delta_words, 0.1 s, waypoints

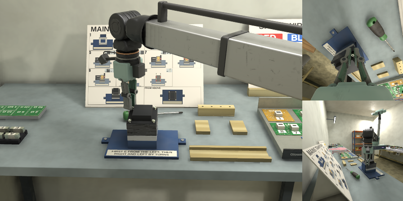R -68 401 868, 0 100 0, 56 0 83, 8. Base. Camera 505, -1 41 91, 100 2 0

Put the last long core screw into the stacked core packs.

R right 5 away 2 cw 39 close 8 B500500500
